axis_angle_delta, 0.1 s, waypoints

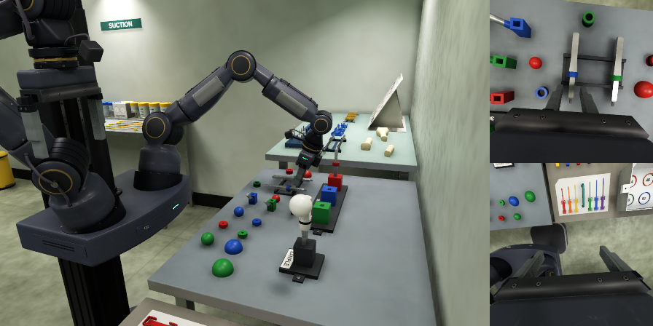R 271 -330 1159, 0 0 -100, 0 -100 0, 110. L 488 362 853, -34 0 -94, 0 100 0, 33. Base. Camera 769 -735 1294, -38 87 -31, 92 39 -4

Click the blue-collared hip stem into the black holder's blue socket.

right position: 0.0 0.1 0.0
left position: 0.1 0.1 -2.0; rotation: -0.75 -0.66 0.04 0.2
base: 0.1 0.0 0.0
